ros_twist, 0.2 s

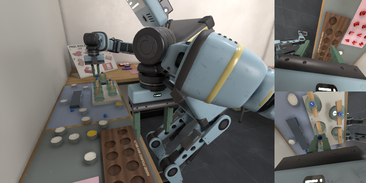R 463 -239 134, 0 0 -100, -100 1 0, 15. L 344 390 163, 0 0 -100, 100 -1 0, 70. Base. Camera 467 688 408, -25 -88 -40, -96 28 -2

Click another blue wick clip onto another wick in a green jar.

right_twist: {linear: {x: -0.001, y: 0.000, z: -0.031}, angular: {x: 0.00, y: 0.00, z: 0.00}}
right_gripper: {position: 0.007}
left_twist: {linear: {x: 0.000, y: 0.000, z: 0.000}, angular: {x: 0.00, y: 0.00, z: 0.00}}
left_gripper: {position: 0.070}
cmd_vel: {linear: {x: 0.000, y: 0.000}, angular: {z: 0.00}}
